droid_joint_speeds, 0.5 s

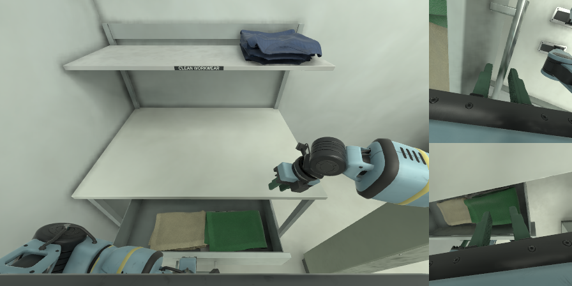R joints 87 60 -84 122 74 -68 63, 422 -215 945, 18 25 -95, 1 -97 -26, 31. L joints 56 26 -111 119 14 -87 19, 221 79 722, 31 0 -95, -95 -1 -31, 28. Torso joints 487. Base. Head 0 43. Camera 136 0 1415, 73 0 -68, 0 -100 0

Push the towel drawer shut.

[0.00, 0.00, 0.00, 0.00, 0.00, 0.00, 0.00, 0.72, -0.01, 0.00, 0.00, -0.03, 0.00, 0.02, -0.01, 0.82, 0.000, 0.000, 0.000, 0.000, 0.00, 0.00]
